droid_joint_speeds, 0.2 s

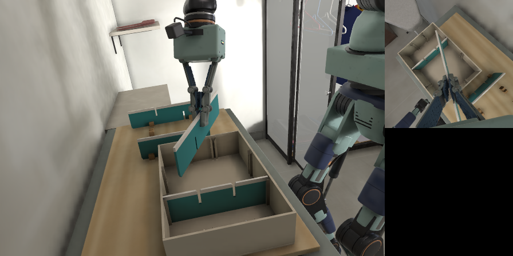R joints 21 33 28 103 0 35 -53, 573 76 982, 19 26 -95, 80 -59 0, 3. Torso joints 394. Base. Camera 709 569 1213, -20 -87 -44, -95 29 -13

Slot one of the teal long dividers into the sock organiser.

[-0.01, 0.13, 0.25, -0.13, -0.09, 0.20, -0.45, 1.00, 0.000, 0.000, 0.000, 0.00]
